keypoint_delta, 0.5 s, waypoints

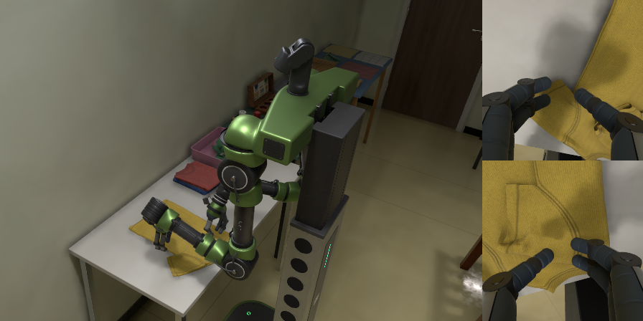R -11 1267 1365, 0 100 -1, 71 0 71, 20, tips 0 -19 146, 12 18 146, -12 18 147. L -203 1248 1261, 0 100 1, 31 -1 95, 27, tips 0 23 145, 12 -22 147, -12 -22 146. Base. Camera 1328, 4 55 83, 100 -8 0

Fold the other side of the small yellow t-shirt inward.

R515509512499500496501500507t500500500i500500500m500500500 L539526429501501492501500501t500499500i500500500m500500500 B500500500
